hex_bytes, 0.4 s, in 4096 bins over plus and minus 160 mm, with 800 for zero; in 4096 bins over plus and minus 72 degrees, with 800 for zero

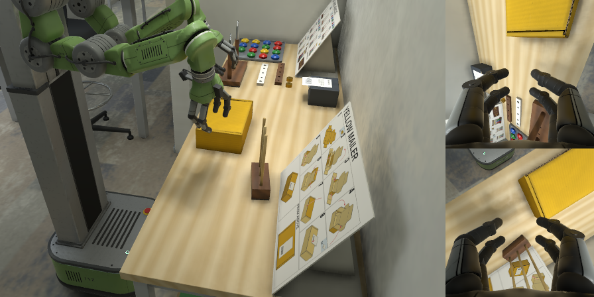R -21 561 940, 13 97 21, 61 -25 75, 56, tips 19 -36 147, 18 36 147, -18 37 147, -18 -36 147. L 28 574 1332, 57 81 -12, -80 58 16, 36, tips 19 26 147, 18 -26 147, -18 -26 147, -18 26 147. Base. Camera 1583, 1 58 82, 100 -2 0

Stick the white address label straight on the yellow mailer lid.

7F87FD8018008008008DF800800800800800800800800800800800800604504AA88557ED7E4F708007417C480090F79E80090979E8006EF7A4800800800
